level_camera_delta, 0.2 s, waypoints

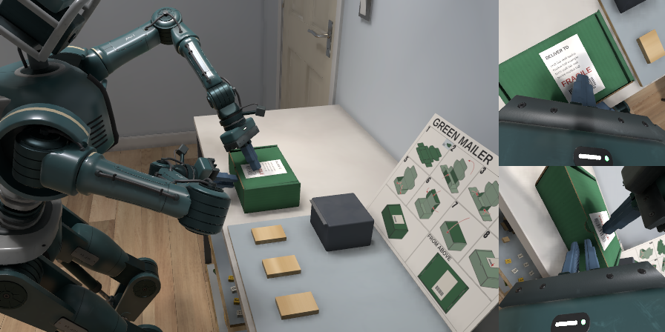R -53 647 1067, 80 37 48, 48 -87 -12, 12. L 14 610 1091, 43 87 -22, -49 2 -87, 0. Base. Camera 1479, 0 49 87, 100 0 0

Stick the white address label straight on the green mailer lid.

R503500501500500500501 L483508497500500503500 B500500500
